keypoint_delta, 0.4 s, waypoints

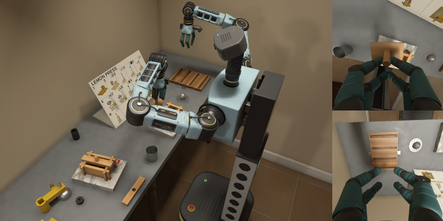R 122 829 1538, 0 100 0, -50 0 -87, 26, tips 18 -21 131, 19 21 130, -19 21 131, -19 -20 131. L -46 887 1091, 1 100 3, 25 -3 97, 9, tips 19 11 130, 19 -15 130, -19 -4 131, -19 5 131. Base. Camera 1113, -1 67 74, 100 1 0

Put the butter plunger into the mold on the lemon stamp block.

R500501501502500503497500495t500501500i500500500m500501500r500499500 L562523523508499489503499511t500481490i500529483m500530479r500470479 B500500500
